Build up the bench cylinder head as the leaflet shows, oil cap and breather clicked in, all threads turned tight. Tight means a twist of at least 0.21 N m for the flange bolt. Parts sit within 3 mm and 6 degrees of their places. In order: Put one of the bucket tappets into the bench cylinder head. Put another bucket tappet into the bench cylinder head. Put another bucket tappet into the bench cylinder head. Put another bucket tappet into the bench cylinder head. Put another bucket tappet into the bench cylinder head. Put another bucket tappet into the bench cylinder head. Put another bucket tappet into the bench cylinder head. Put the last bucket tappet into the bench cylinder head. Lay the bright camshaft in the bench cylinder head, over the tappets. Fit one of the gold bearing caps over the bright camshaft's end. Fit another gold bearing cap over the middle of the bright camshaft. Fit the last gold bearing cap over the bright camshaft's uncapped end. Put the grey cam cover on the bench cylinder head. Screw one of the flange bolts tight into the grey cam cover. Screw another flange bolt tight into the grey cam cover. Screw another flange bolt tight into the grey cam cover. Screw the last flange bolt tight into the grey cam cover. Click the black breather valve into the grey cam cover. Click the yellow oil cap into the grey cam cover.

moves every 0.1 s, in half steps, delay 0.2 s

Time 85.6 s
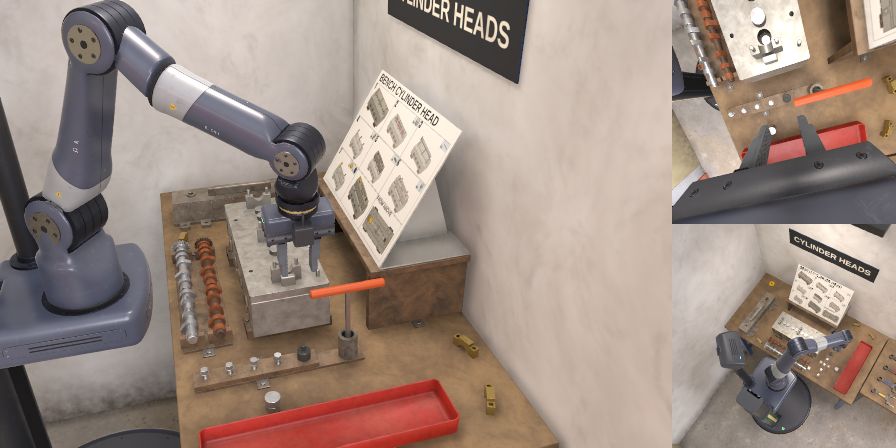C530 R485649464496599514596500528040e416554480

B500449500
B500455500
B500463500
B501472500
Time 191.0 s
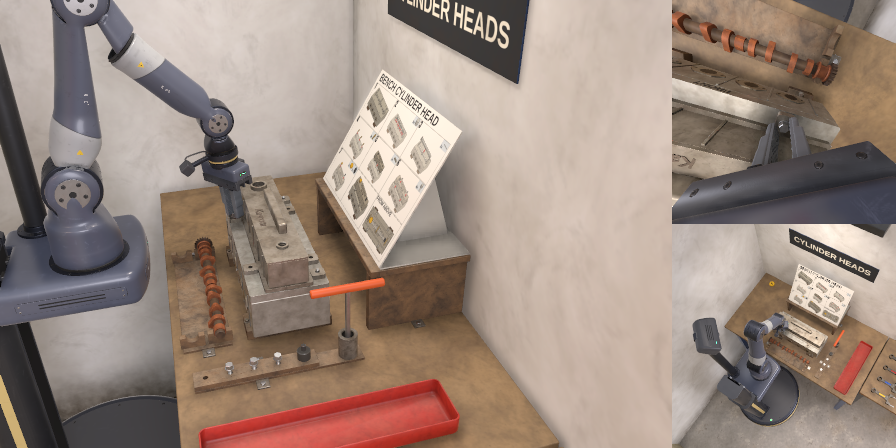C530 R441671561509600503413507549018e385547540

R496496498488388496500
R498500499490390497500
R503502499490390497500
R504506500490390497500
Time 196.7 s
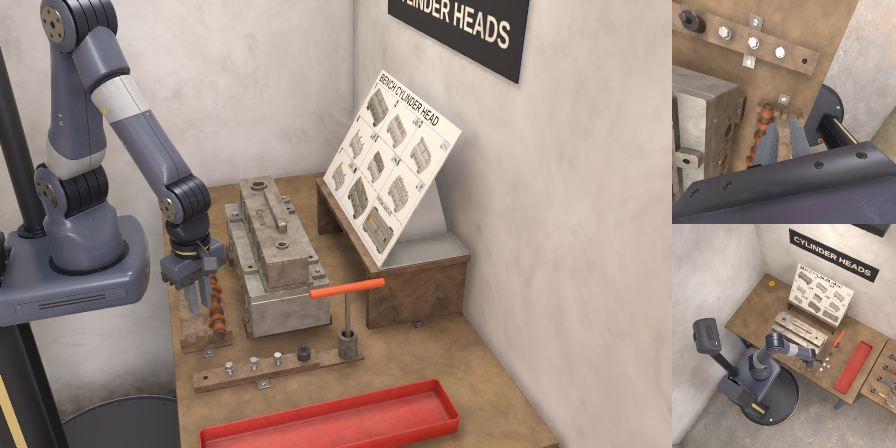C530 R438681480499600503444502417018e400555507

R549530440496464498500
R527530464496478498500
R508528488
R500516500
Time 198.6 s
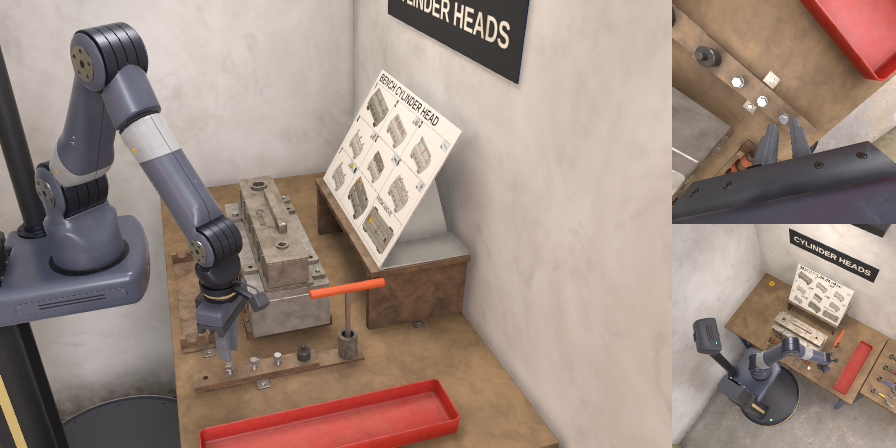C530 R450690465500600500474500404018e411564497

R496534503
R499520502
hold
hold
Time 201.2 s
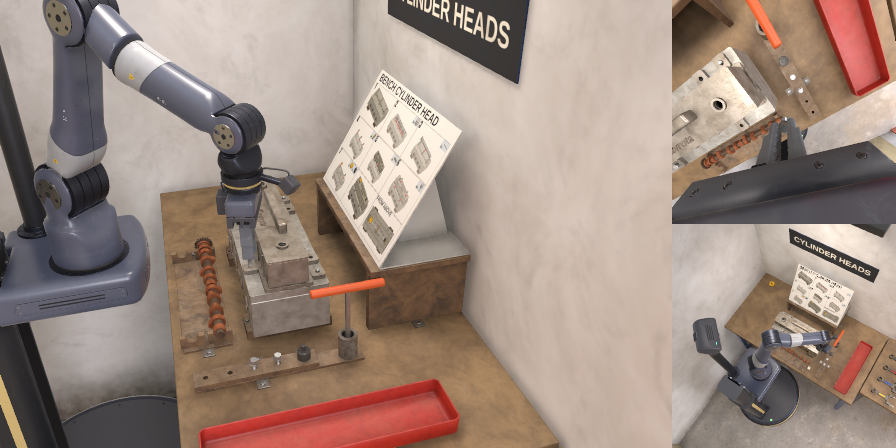C530 R464646486500600500508500400011e396550519

R559480586500464500500
R556490583503464499500
R554502575503466499500
R546522564501470498500
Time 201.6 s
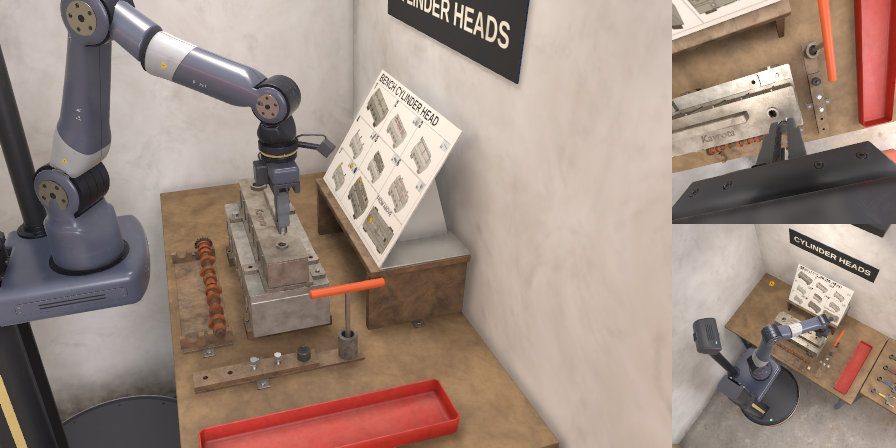C530 R478642504499600500536500407011e402552524

R536540552501476498500
R522552536501484498500
R514556521500492500500
R506556510500496500500
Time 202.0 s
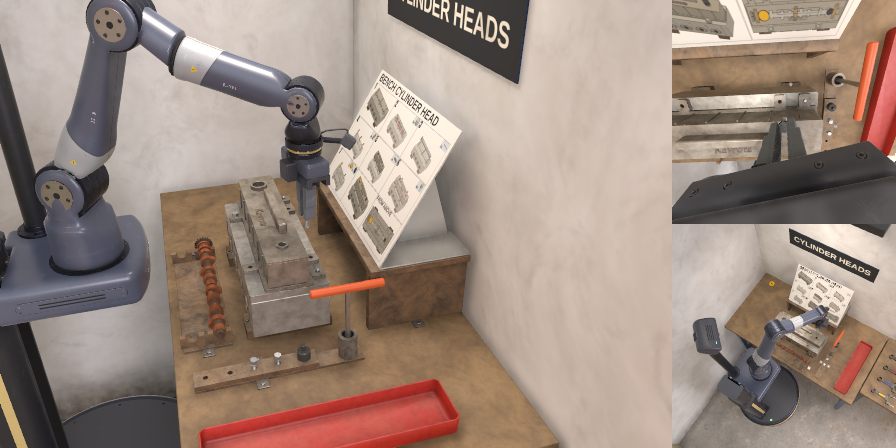C530 R486650516500600500552500415011e410556526

R503552504
R499542502
R497530501
R498514499
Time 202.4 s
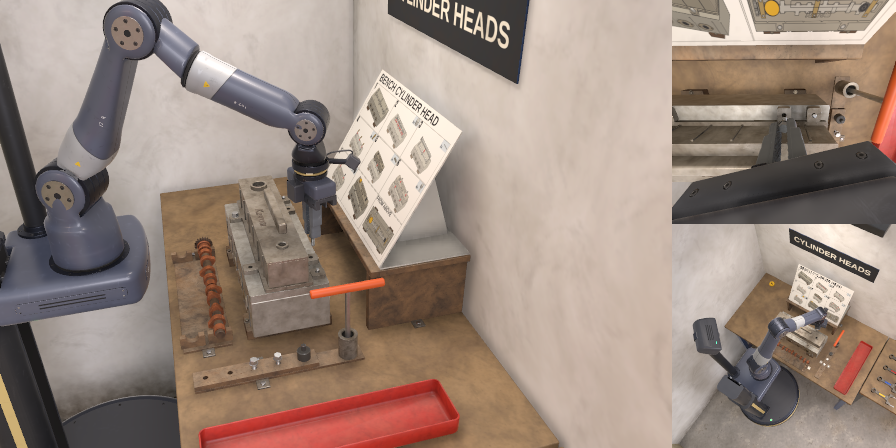C530 R487661518499600500554501416011e415559526

hold
hold
hold
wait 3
R494508499
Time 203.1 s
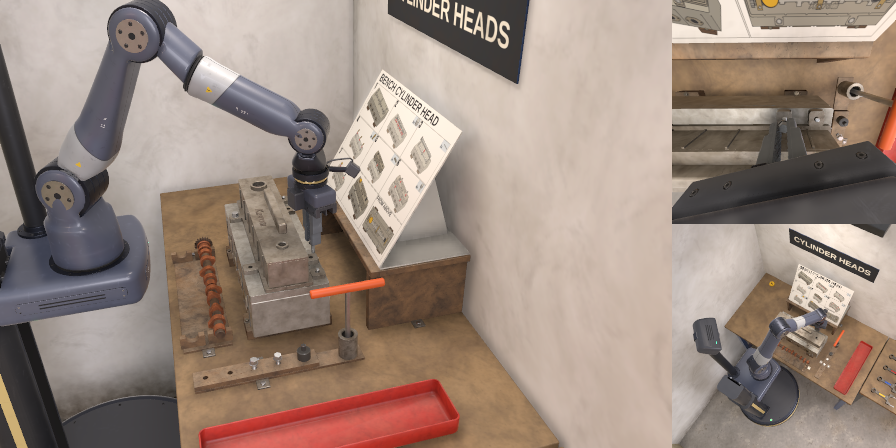C530 R487663518500600500554500416011e416559526

R488516496
R490520497
R496518500
R498516499
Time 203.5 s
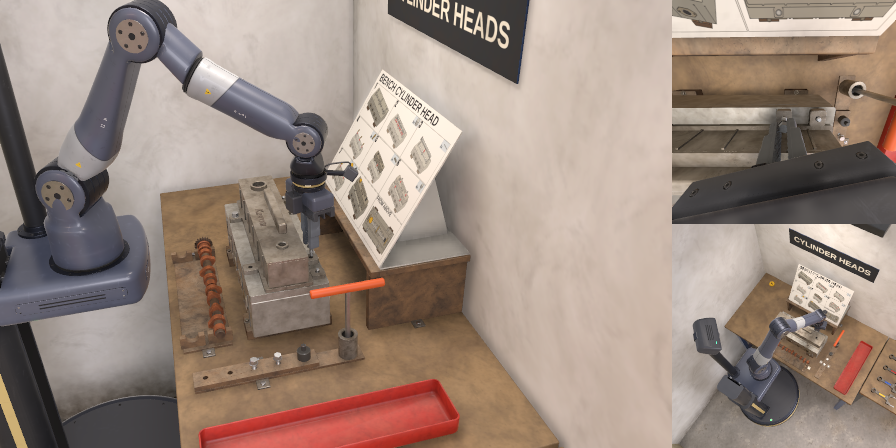C530 R486667517500600500554500416011e417560526

R498516499
R498512499
R498510499
hold
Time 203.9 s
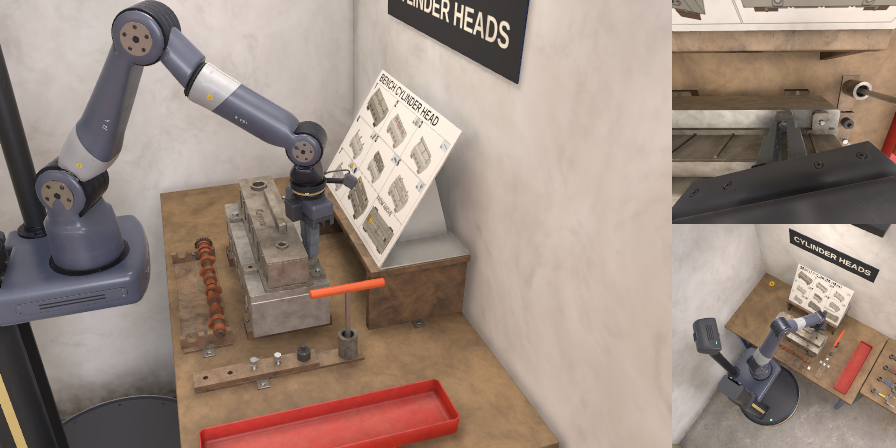C530 R486670517500600500554500416011e418561526

hold
R498502499498522504500
R498502499496550507500
R498500499494578508500
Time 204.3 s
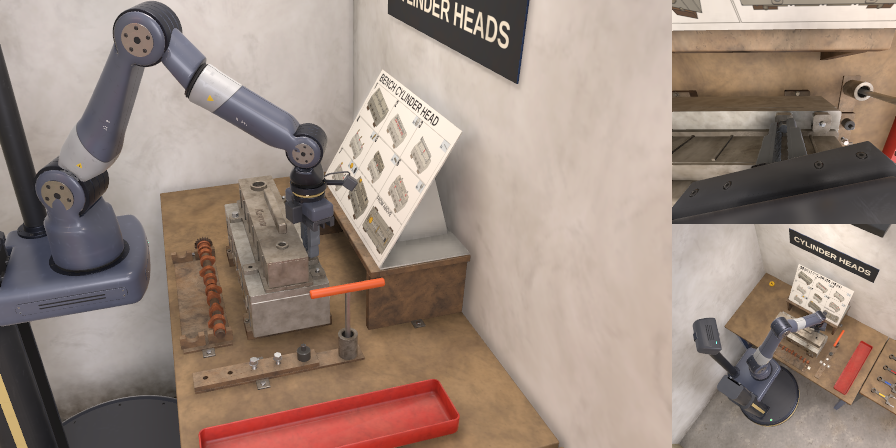C530 R486670517499600500548501412011e419561526

R498500499491600509500
R498500499490610506500
R498500499489614503500
R498500499488612501500
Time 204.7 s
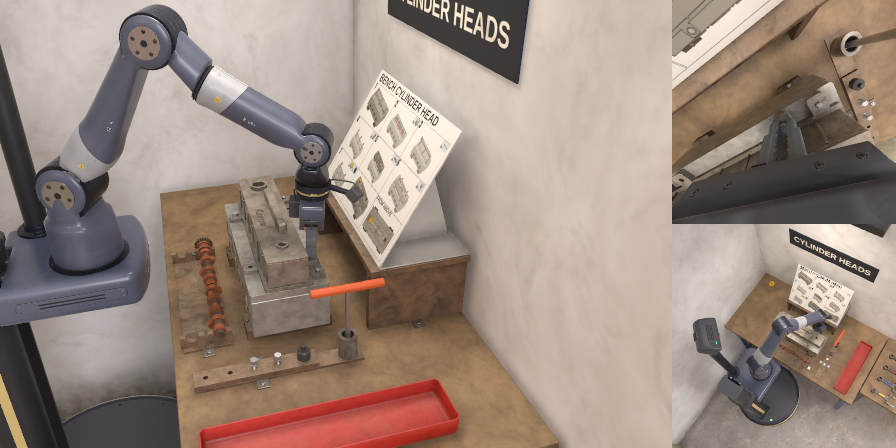C530 R486670517492600498471496404011e421563526

R498500499489614499500
R498500499487610498500
R498500499487614498500
R498500499487614498500
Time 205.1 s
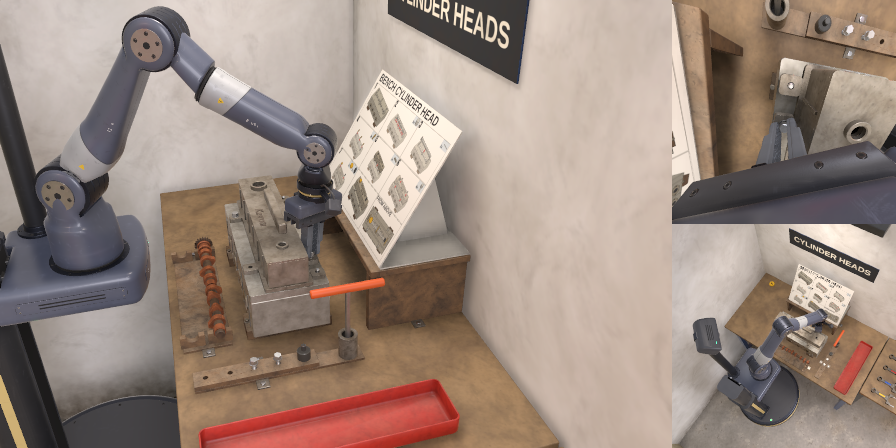C530 R486670517491600498414492449011e422563526

R498500499489612499500
R498500499489614499500
R498500499489610499500
R498500499489610499500
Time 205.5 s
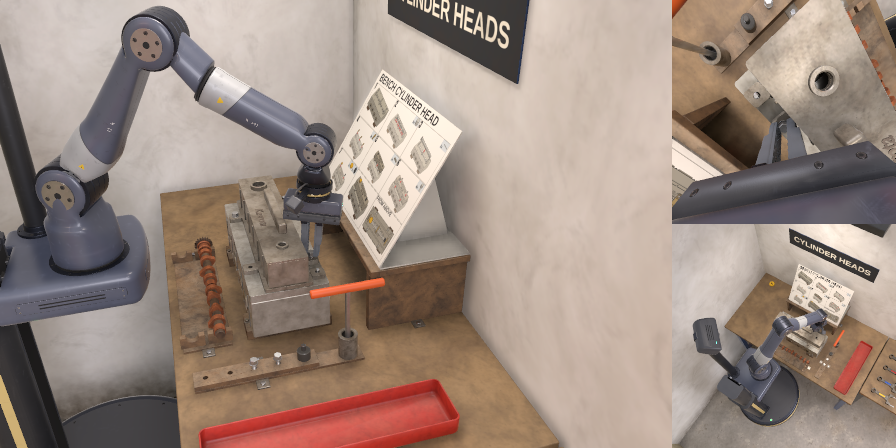C530 R486670517492600498406493532011e422563526

R498500499489612499500
R498500499490614497500
R498500499490604497500
R498500499494566499500
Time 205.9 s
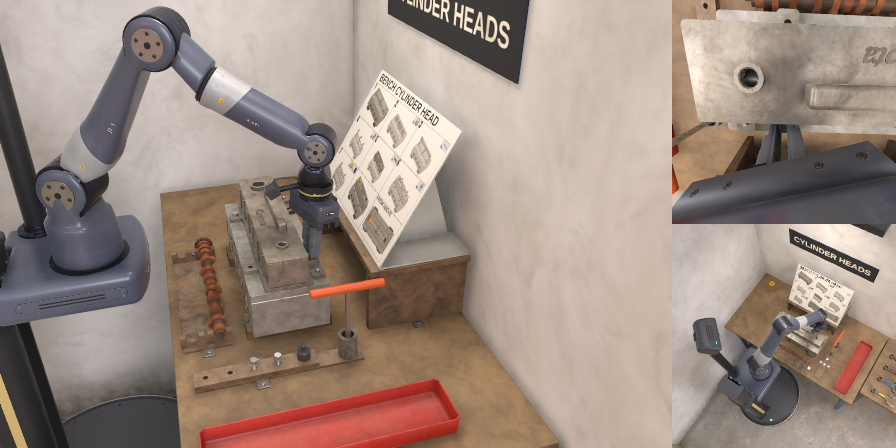C530 R486670517491600498461499592011e422563526

R498500499496524498500
R498500499498504499500
hold
R498500499498500499510
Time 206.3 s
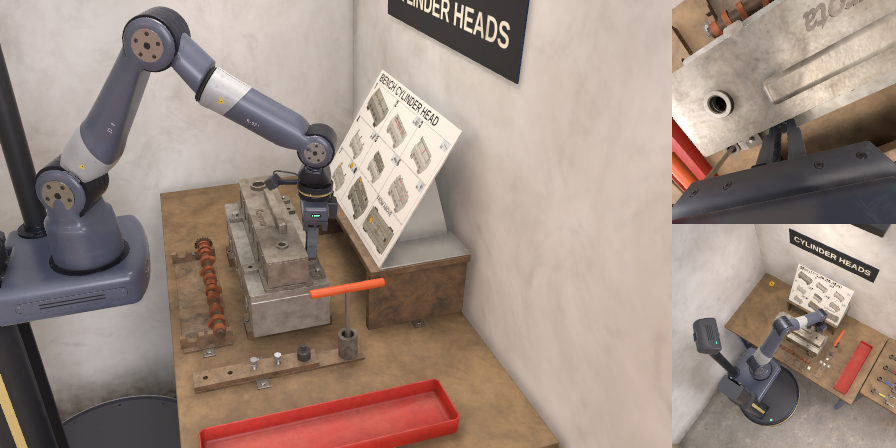C530 R486670517491600498489501599011e422564526

R498500499498500499507
hold
hold
R498498499500492500500
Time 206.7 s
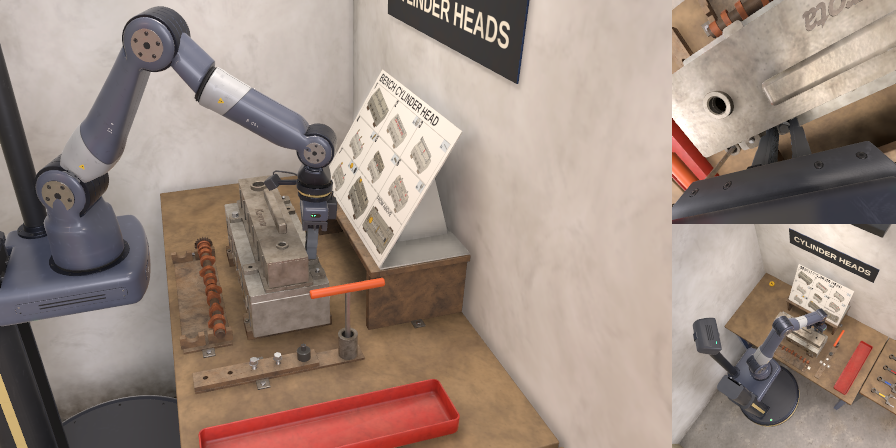C530 R486671517491600498490502599018e422563526

R500492500504452502500
R502488501507412504500
R504488502510394503500
R504490502510388503500
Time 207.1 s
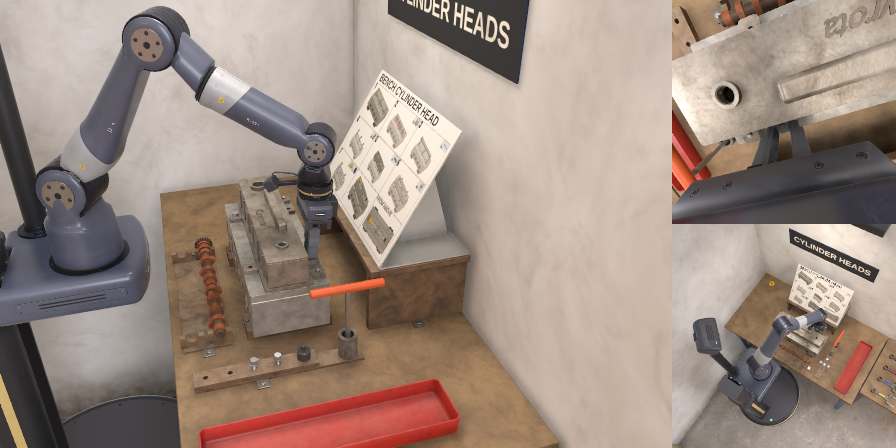C530 R486669517491600497457499590018e422563527

R502494501510388503500
R500498500510390503500
R498500499510388503500
R498500499510388503500
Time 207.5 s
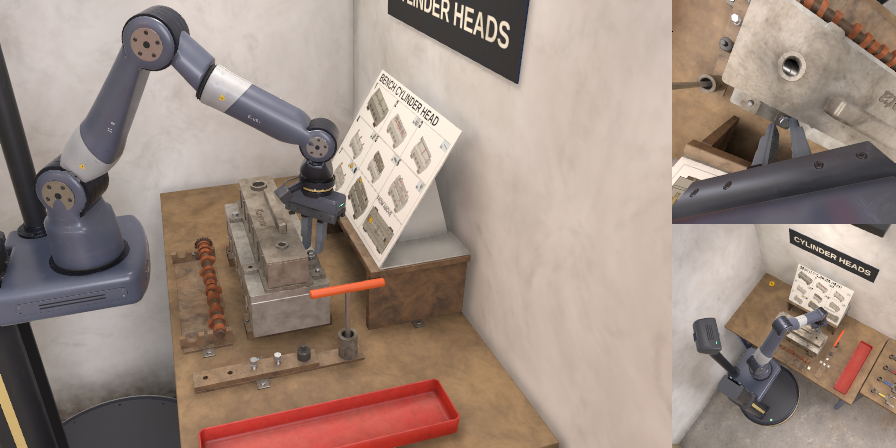C530 R487668517491600497404492528018e421563527

R498498499510388503500
R498498499510390503500
R498498499510390503500
R498500499509388505500
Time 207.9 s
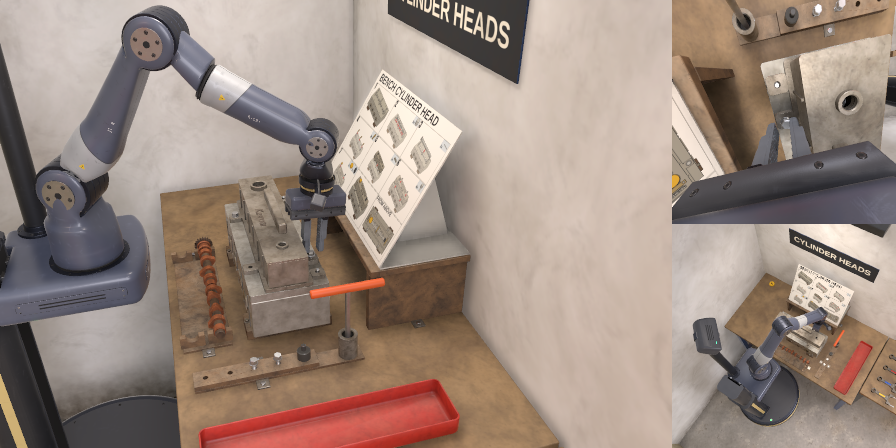C530 R487668517492600497416491447018e421563527

R498500499509390505500
R500500500510390503500
R498498499510390503500
R498498499510390503500
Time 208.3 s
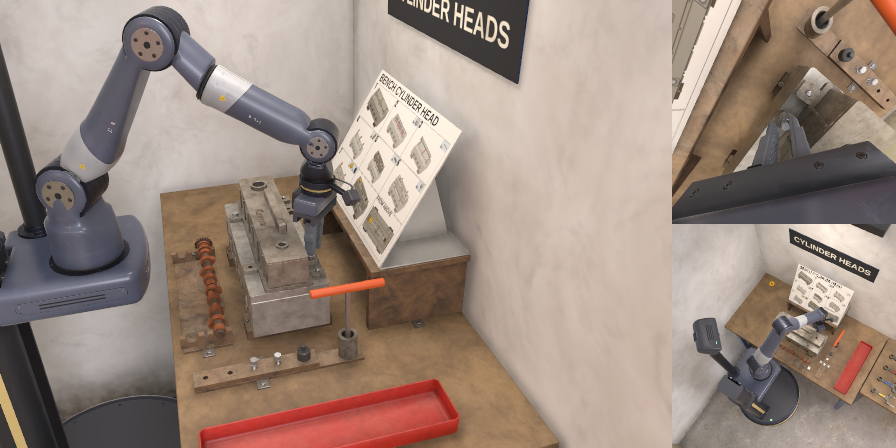C530 R487668517491600497484496401018e422563527

R497498501510388503500
R498500499510388503500
R498500499510388503500
R498498499510388503500
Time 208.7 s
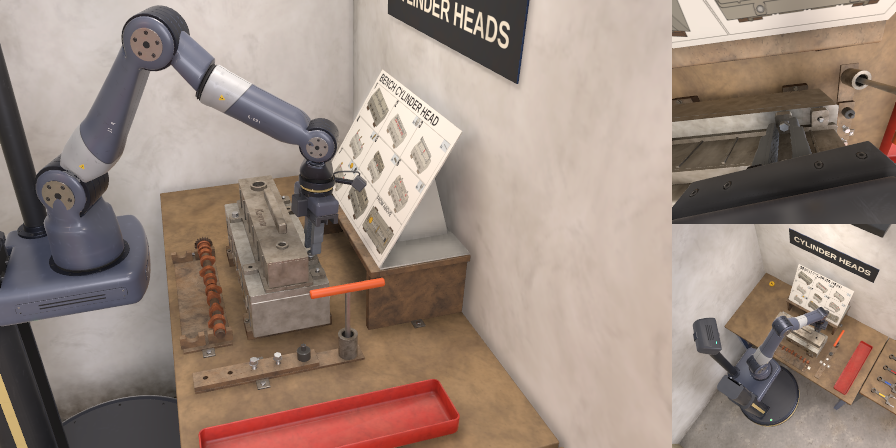C530 R487668517491600497562503422018e421563527

R498498499510390503500
R500500500510390503500
R500500500510388503500
R497498501510388503500
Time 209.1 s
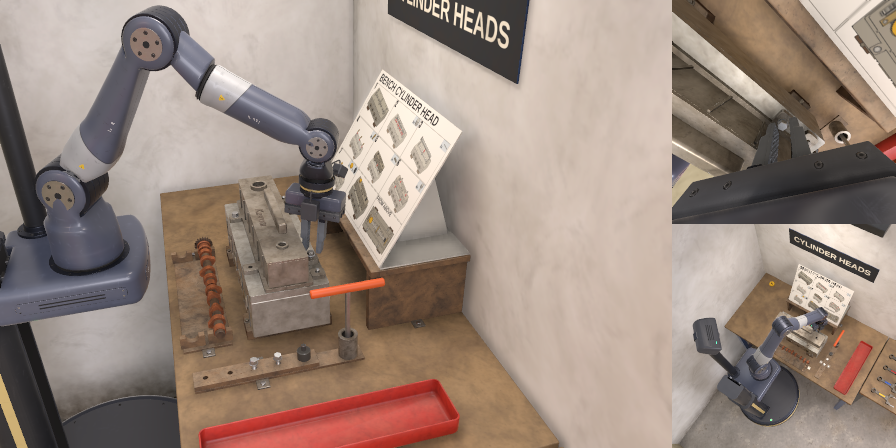C530 R487668517491600498599509505018e422563527

R496502500510388503500
R494506499510388503500
R493510496510388503500
R495510497508398502500
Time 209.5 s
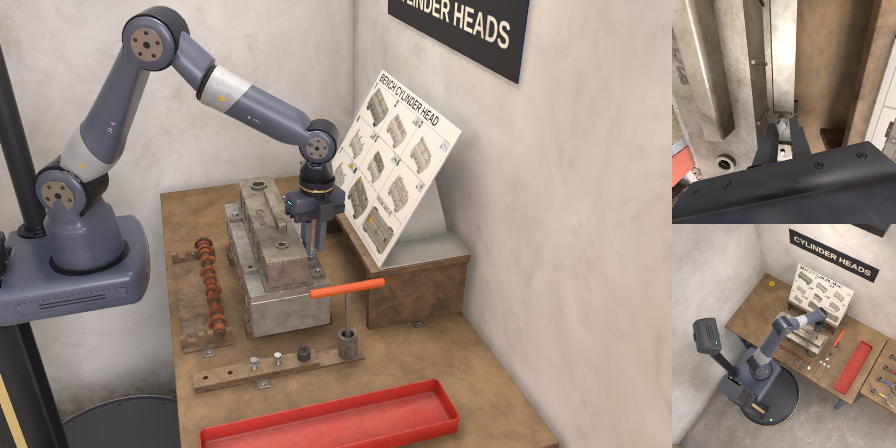C530 R486669517491600497569508571018e422563527

R496506498506436501500
R497500501502476501500
hold
hold
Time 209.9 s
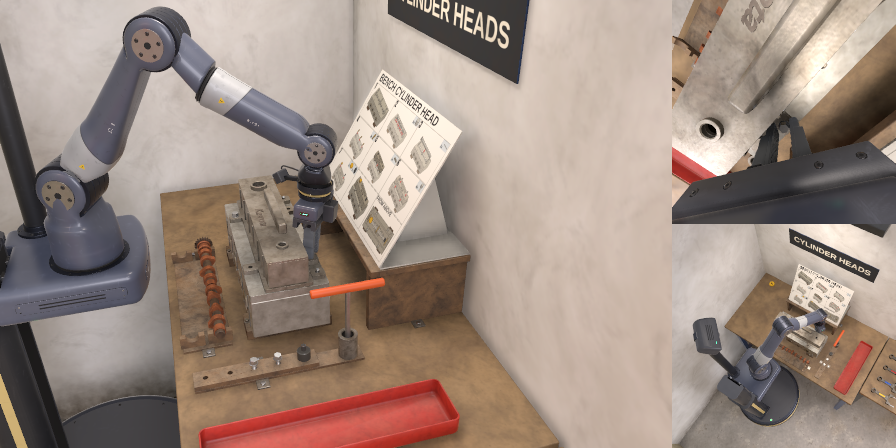C530 R486670517491600497527505596018e422564526

R498498499501500498482
hold
R498500499500500500500
hold
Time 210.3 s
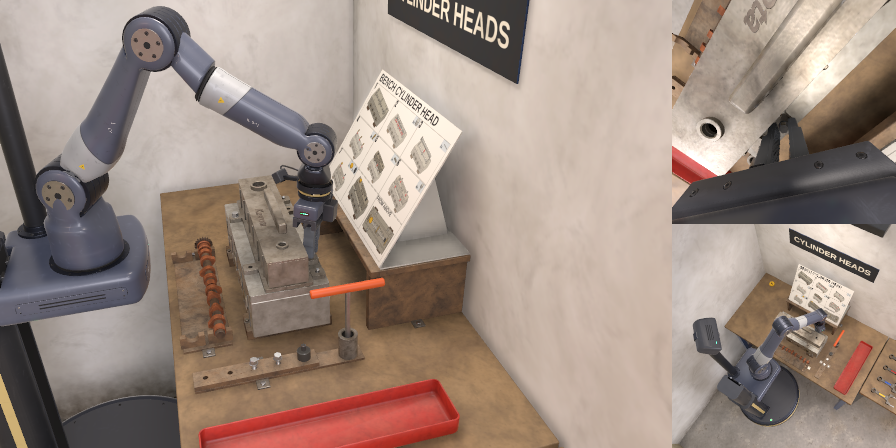C530 R486670517492600497527505596013e422563526

R498500499500508500500
R498500499496548500500
R498500499492588498500
R498500499490606497500
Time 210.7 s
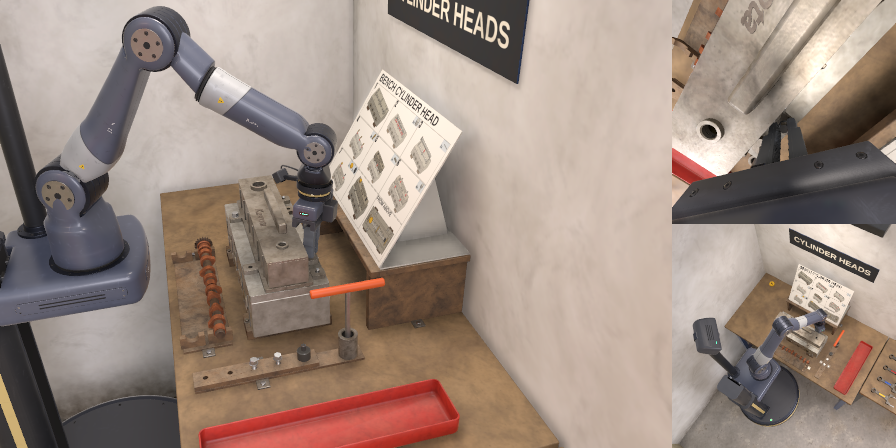C530 R486670517491600498542506591013e422563526

R498500499489610499500
R498500499489612499500
R498500499487610498500
R498500499487612498500
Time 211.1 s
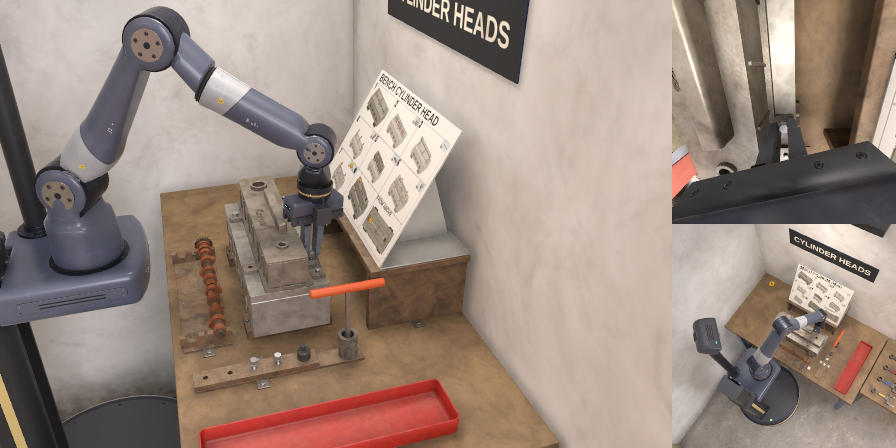C530 R486670517491600498594509532012e422563526

R498500499490612497500
R498500499490612497500
R498500499490612497500
R498500499490610497500
